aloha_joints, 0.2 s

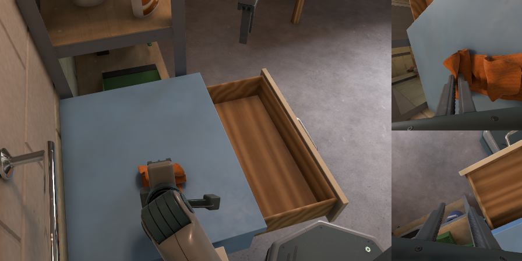R joints 46 60 -58 98 -111 86 -148, 554 -441 952, 0 0 -100, -1 100 0, 50. L joints 23 33 -39 100 58 -55 64, 617 97 912, 37 -63 -69, -35 59 -73, 7. Torso joints 884. Base. Camera 405 459 1604, 20 -58 -79, -94 -33 0
[0.407, 0.567, -0.674, 1.754, 1.014, -0.953, 1.123, 0.05, 0.809, 1.051, -1.013, 1.719, -1.940, 1.495, -2.577, 0.39, 0.884, 0.000, 0.000, 0.000]

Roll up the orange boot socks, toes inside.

[0.281, 0.594, -0.621, 1.727, 1.148, -0.701, 0.960, 0.19, 0.811, 1.050, -1.013, 1.717, -1.940, 1.497, -2.578, 0.39, 0.884, 0.000, 0.000, 0.000]
